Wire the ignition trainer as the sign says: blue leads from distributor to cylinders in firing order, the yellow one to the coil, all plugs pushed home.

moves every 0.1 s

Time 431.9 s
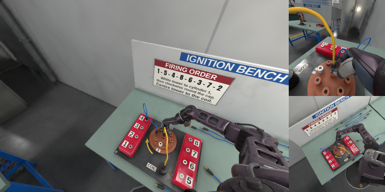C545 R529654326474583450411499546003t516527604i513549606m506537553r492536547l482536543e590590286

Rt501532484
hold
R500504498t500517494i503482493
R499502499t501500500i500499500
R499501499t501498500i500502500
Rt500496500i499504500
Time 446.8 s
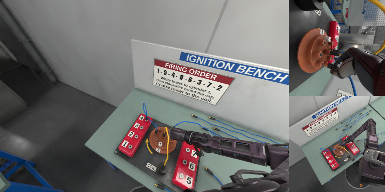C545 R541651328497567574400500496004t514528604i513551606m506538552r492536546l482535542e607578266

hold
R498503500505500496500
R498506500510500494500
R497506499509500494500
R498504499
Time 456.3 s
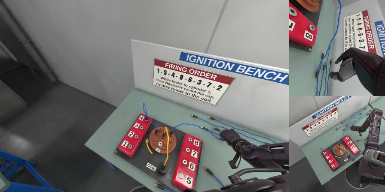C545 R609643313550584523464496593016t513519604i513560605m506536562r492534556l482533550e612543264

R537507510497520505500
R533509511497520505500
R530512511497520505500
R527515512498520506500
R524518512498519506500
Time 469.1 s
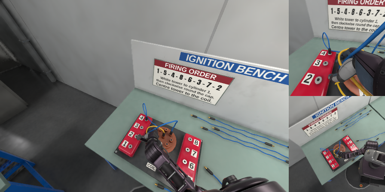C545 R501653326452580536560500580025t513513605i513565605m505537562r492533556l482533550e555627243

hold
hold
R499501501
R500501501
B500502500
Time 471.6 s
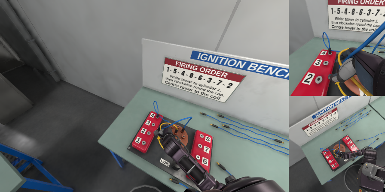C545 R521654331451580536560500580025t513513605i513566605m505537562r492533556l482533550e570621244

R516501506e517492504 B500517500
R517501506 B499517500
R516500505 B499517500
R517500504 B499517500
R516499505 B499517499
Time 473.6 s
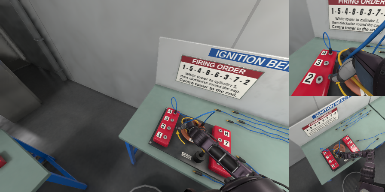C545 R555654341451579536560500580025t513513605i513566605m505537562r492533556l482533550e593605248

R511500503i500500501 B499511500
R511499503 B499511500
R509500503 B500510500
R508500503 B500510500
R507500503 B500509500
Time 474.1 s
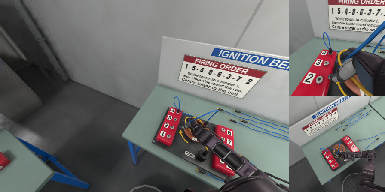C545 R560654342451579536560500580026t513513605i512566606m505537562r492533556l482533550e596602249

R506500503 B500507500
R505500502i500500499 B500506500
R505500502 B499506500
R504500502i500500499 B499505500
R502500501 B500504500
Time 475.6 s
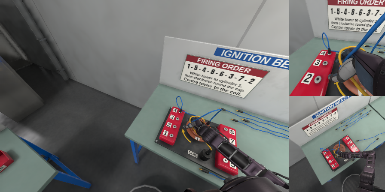C545 R566653342451579536560500580025t513513605i513566605m505537562r492533556l482533550e599598248

R525486478
R523483478
R518483481
R514484484i500500499
R512484486t499500499
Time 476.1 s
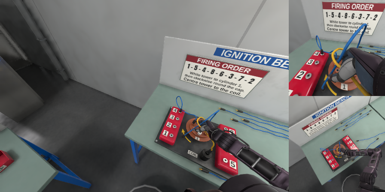C545 R577645332451580536560500580026t513513605i512566606m505537562r492533556l482533550e606586239

R511483487
R509480488
R508479488
R508478489
R507475489e503483483
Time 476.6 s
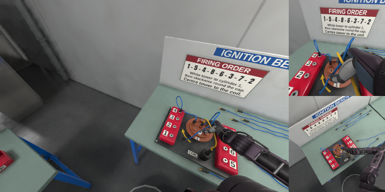C545 R582636326451580536560500580026t513513604i512566605m505537562r492533556l482533550e610576233

R506471489e500487480
R504473491e498493482
R503479495t500500501e498496487
R501488498
hold
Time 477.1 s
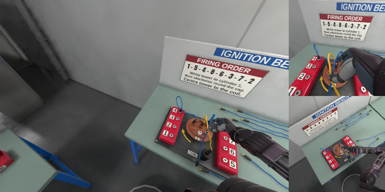C545 R585625323451580536560500580026t512513605i512566605m505537562r492533556l482533550e610572226

hold
Ri500499501
hold
hold
R498500501
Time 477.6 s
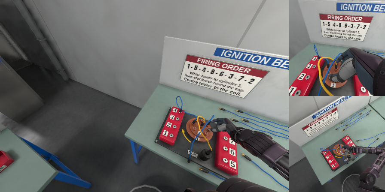C545 R585624323451580536560500580025t512513605i512566606m505537562r492533556l482533550e609572225

R497500501
hold
hold
hold
hold
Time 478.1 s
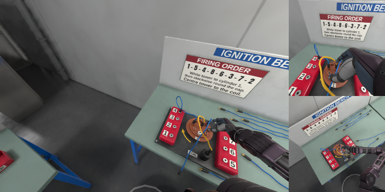C545 R584625323451580536560500580025t512513605i512565606m505537562r492533556l482533550e609572225

hold
hold
hold
hold
hold
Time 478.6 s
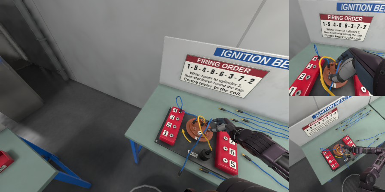C545 R584625323451580536560500580025t512513605i512565606m505537562r492533556l482533550e609572225

hold
hold
hold
R494495494497505501500t500505500i500494500e495509493
R489491486493511501500e490518486
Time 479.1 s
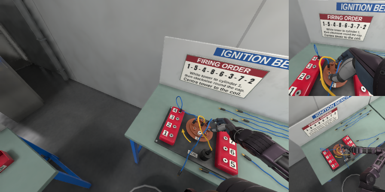C545 R584624322452580536561502579024t512514605i512564606m505537562r492533556l482533550e609573224

R485496479491515502500t500505499i500495499e483530482
R483506476490516502500t501507499i501492498e478538483
R482515474490517503500t500502500i500499500e474540485
R483520474489517503500e476533488
R483525472490517503500e477526487
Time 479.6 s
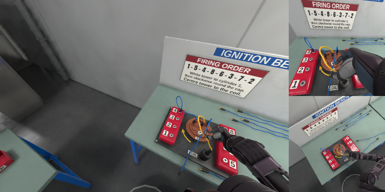C545 R577627310458584535580516558015t513520604i513558606m505537562r492533556l482533550e598590217

R483529470490517503500t500499500i500501500
R483534468491518503500
R484537467492518502500
R486541467493519501500
R487543468493519501500e460519479
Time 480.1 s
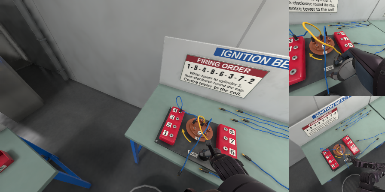C545 R570644294465587535592526528016t513519604i513559606m505537562r492533556l482533550e582602207

R487546469493519500500e458517482
R484547472494519499500e457516485
R479548475496519498500e456516490
R475548480498518497500e454517494
R472546486499515496500e453517499
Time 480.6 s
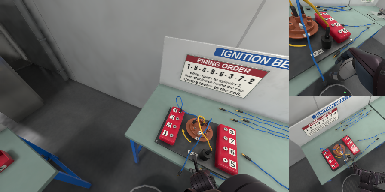C545 R564665282477590537597526498016t513519604i513559606m505537562r492533556l482533550e561610200

R472542492500512496500e457516505
R478534498501508497500e475513510
R486526503501505498500e494510512
R494514503e502506510
R498506502
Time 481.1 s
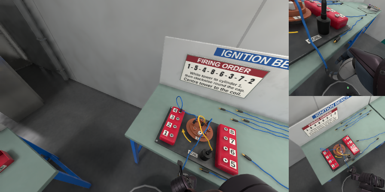C545 R554683280488590541596521483016t513519604i513559606m505537562r492533556l482533550e550616204

hold
hold
hold
R499499501
R499501501t500501500i500499500
R499509504501500499500
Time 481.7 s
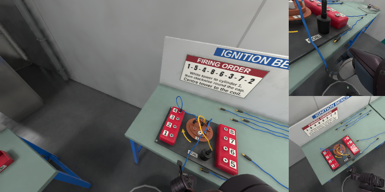C545 R554683280487591541596521483016t513519604i513559606m505537562r492533556l482533550e550616204

R499518507502500499500
R499524508502500498500
R499524509502500498500
R498519508
R498513506
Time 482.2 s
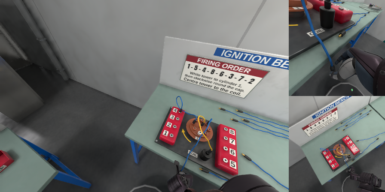C545 R554693283490589544597519484015t513520604i513559606m505537562r492533556l482533550e547620209

R498508503
Re503501503
hold
hold
hold
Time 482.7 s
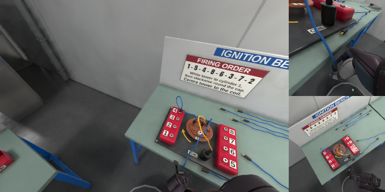C545 R554695284489589544597519484015t513520604i513559606m505537562r492533556l482533550e548620211

R499497500
R498495500t500505500i500494500
R498495500
Rt500505500i500494500
Rt500504500i500494500
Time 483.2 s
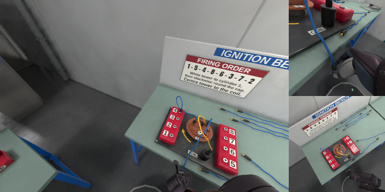C545 R553694284489589543597519484008t513524604i513554606m505537562r492533556l482533550e548620210

Rt500504500i501494500
Rt500501500i500497499
Rt501510497i502489496m500500499r500500499
Rt502519493i503481492m500500497r500500497l501500498
Rt503526489i505476488
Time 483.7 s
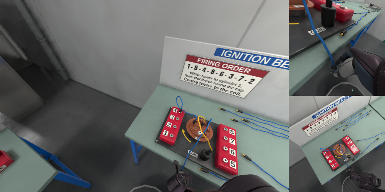C545 R553694284489589543597519484004t513526604i513550605m505537561r492533554l482533549e548620210

Rt502524489m500500497
Rt502525489i505475488m500500497r500500498l501500498
Rr500500498
Rt503524490m500500497r500500498l500500498
hold
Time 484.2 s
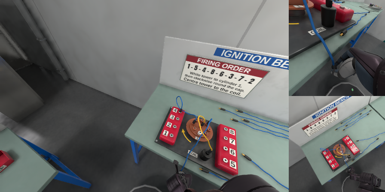C545 R553694284489589543597519484003t512527604i513549605m505537556r492533551l483533546e548620210

Rm500500498r500500498l500500498
Rm500500498r500500498
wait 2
R500488498m500501498r500501499l500501499
R500474493501499500500
R502460485502497500500e511482472
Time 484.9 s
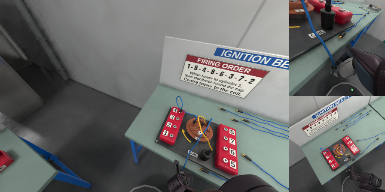C545 R553689283489589544597520484004t513527604i513549605m505538553r492534548l482533544e548619207

R504451479504496499500e516474465
R506446476505494499500r500501499l500501500e519467461
R508445478506493498500e520463463
R510446490508491498500e524466472
R512449507510491498500e528474485
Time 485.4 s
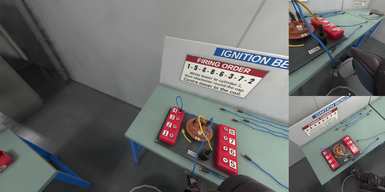C545 R557664274486585550598519496004t513527604i513549605m505538552r492535548l482534543e558604191

R513463529510491498500r499501499l500501499
R512476547510493498500
R508489558508494499500e518526539
R504496561507496499500e514530546
R500500561506496498500e509530550
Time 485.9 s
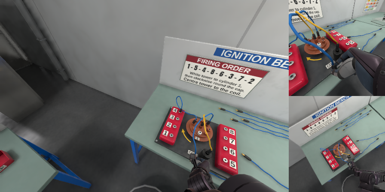C545 R562653295481578560598516510004t512527604i513549605m505538552r491536547l481535542e568609203

R496501561505497498500e502529552
R490501560504496497500e497526553
R487500559504495497500e486525550
R486499559503494496500e481522548
R488498559503493496500t506525489i505476488r500501500e487516549
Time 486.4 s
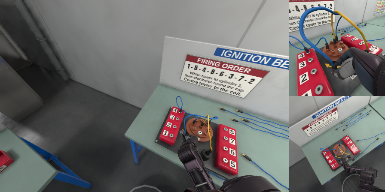C545 R558653322480574564598512517004t511527604i513549605m505538552r491536547l481535542e564622228

R494498560504491497500e499508550
R502499560505490497500e508501549
R507500557505490498500e512497545
R508503551504490498500e511494541
R507508539503492499500e507494530
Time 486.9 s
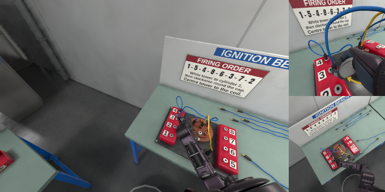C545 R558653350474571566595505532004t513527604i513549605m505538552r491536547l481535542e566623251

R505511525502495499500e503496520
R503509511
hold
hold
hold
